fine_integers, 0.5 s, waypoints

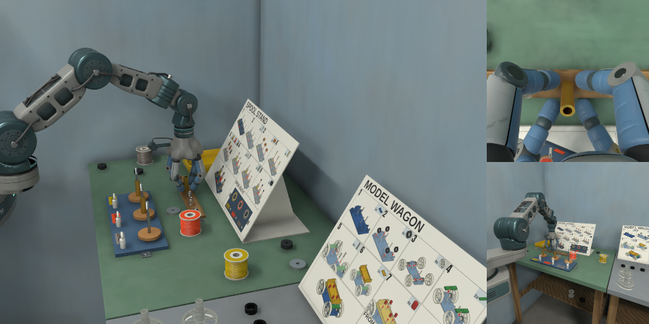R 654 207 836, -1 0 -100, 54 84 0, 32, tips 0 -25 157, 25 0 157, 0 26 157, -26 0 157. Base. Camera 699 -1315 1544, 8 92 -39, 100 -9 0
65378,20739,83612,-8834,-30069,33,3207,0,-2540,15709,2522,0,15717,0,2568,15725,-2564,0,15734,0,0,0

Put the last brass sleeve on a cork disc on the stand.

65398,20748,83522,-8846,-30098,-8,1045,0,-1439,15709,1422,0,15717,0,1468,15725,-1364,0,15734,-1,1,1
